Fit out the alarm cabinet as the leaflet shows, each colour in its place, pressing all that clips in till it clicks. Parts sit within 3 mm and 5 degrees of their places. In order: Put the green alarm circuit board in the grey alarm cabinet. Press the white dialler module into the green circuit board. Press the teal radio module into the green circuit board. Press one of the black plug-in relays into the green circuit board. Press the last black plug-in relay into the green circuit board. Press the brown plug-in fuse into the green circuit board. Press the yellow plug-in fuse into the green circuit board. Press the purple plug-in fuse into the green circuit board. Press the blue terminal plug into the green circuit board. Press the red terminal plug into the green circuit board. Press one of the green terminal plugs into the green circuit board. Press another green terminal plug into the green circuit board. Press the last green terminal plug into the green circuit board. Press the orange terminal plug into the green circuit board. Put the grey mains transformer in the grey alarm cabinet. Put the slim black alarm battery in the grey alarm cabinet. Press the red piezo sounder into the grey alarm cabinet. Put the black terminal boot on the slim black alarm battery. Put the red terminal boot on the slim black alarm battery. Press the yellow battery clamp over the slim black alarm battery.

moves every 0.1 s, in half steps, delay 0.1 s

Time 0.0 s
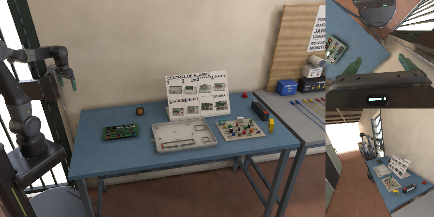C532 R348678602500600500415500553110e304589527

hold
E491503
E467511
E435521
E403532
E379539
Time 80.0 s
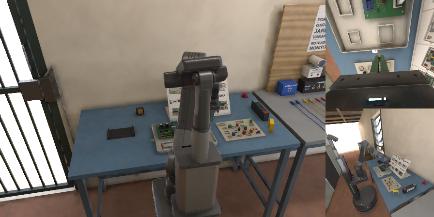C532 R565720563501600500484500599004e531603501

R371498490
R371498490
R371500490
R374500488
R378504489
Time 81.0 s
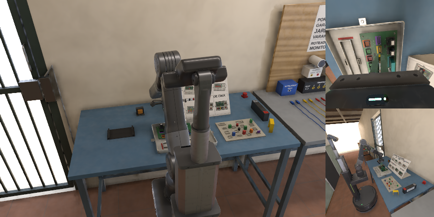C532 R502725559501600500484500599004e504599494

R494516499
hold
hold
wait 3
R502500498
hold
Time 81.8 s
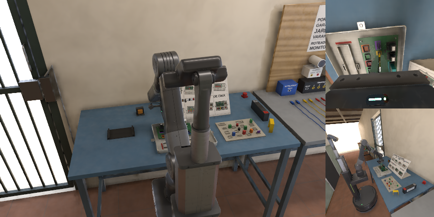C532 R500728559500600500484500599004e502601496

R502500498
hold
hold
R500506498
R500514498
R500518498
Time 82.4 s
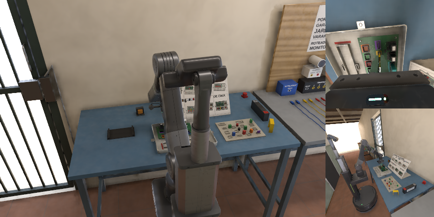C532 R501729559500600500484500599004e502601497

R500518498
R500514498
R500510498
R500506498
hold
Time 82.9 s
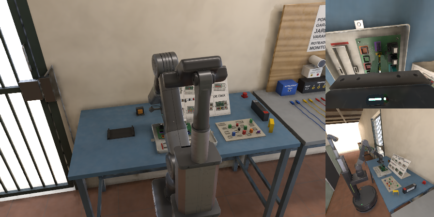C532 R501733559500600500484500599004e501603500

hold
R500502498
R500498498
hold
hold
hold
R500496498500500500515
R500496498500500500512
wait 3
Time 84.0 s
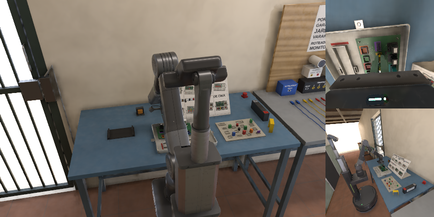C532 R501733559500600500484500599006e501603500

hold
R500498498
R500490498
R507476497
R519460498
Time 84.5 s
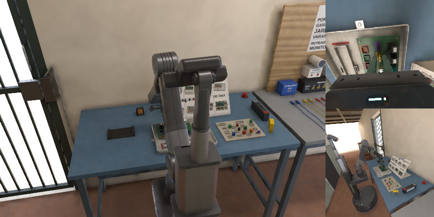C532 R501731559500600500484500599016e501602499

R546456495
R581466494
R606478491
R618488492
R620494490500500500500
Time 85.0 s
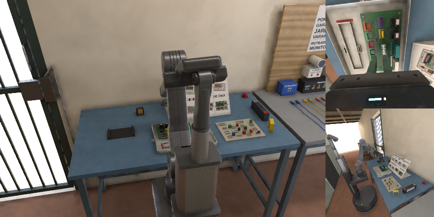C532 R521722557500600500484500599016e510598493

R622498490
R622500490
R622500492
R622500492
R622500490
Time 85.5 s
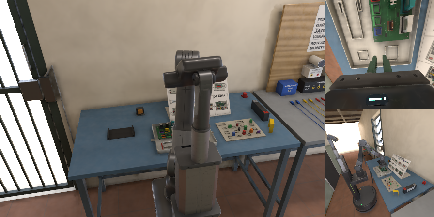C532 R555722555499600500484500599016e524599494

R622500490
R622500490
R622500492
R622500492
R622500490
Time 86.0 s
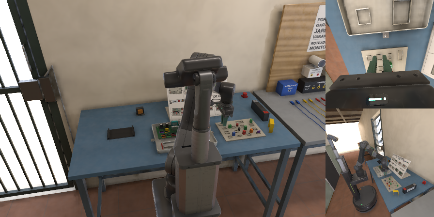C532 R589722553499600500484500599016e540604498

R620498490
R618498492
R616500491
R610506492
R600510492
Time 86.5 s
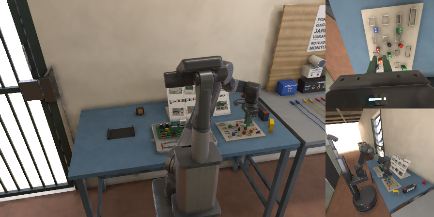C532 R622722551499600500484500599016e559613502

R579516494
R552526494
R527526497500502498500
R511516498
R500506498
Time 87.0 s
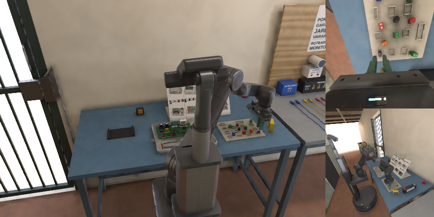C532 R639728550500600500485500599016e571623505

hold
hold
R498498500
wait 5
R496498497
hold
